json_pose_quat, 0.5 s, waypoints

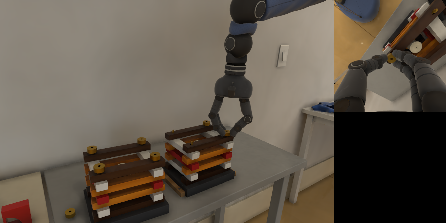R 573 -275 175, 1 1 -100, 94 34 1, 11, tips 0 -18 176, 15 15 177, -15 18 178. Base. Camera 261 379 456, 63 -72 -31, -75 -66 2
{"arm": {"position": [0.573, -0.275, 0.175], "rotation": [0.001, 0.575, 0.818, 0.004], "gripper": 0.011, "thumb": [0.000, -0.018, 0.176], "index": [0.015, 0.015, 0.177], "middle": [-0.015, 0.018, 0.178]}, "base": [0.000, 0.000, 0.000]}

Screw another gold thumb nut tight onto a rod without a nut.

{"arm": {"position": [0.574, -0.276, 0.176], "rotation": [0.002, 0.658, 0.753, 0.006], "gripper": 0.000, "thumb": [0.000, 0.011, 0.162], "index": [0.015, -0.004, 0.168], "middle": [-0.015, -0.010, 0.166]}}
